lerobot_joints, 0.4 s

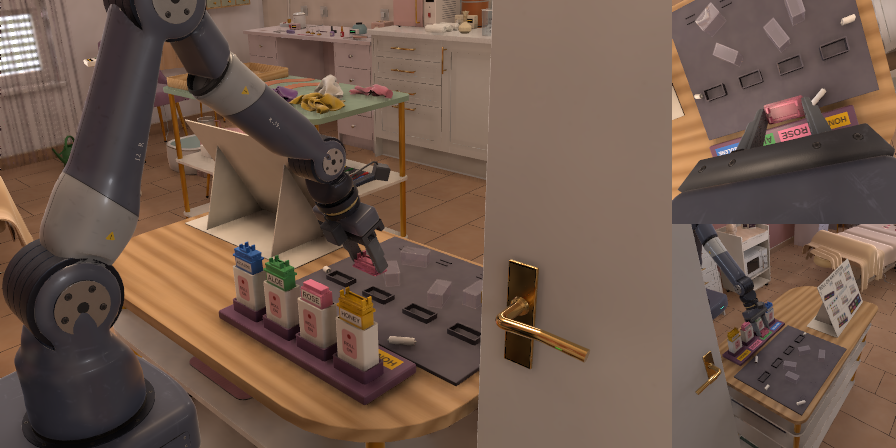R joints 8 33 100 -1 22 1, 552 -67 149, 42 -6 -90, -14 -99 0, 51. Torso joints 543. Base. Camera -258 -742 647, 68 63 -38, 66 -75 -5
{"j1.pos": 7.6, "j2.pos": 33.0, "j3.pos": 99.5, "j4.pos": -0.9, "j5.pos": 22.1, "j6.pos": 1.2, "grip.pos": 46, "t1.pos": 542.8, "forward.pos": 0.0, "left.pos": 0.0, "turn_left.pos": 0.0}

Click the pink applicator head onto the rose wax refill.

{"j1.pos": 7.6, "j2.pos": 19.0, "j3.pos": 115.8, "j4.pos": 2.0, "j5.pos": 20.0, "j6.pos": -3.4, "grip.pos": 38, "t1.pos": 542.7, "forward.pos": 0.1, "left.pos": 0.1, "turn_left.pos": 0.0}
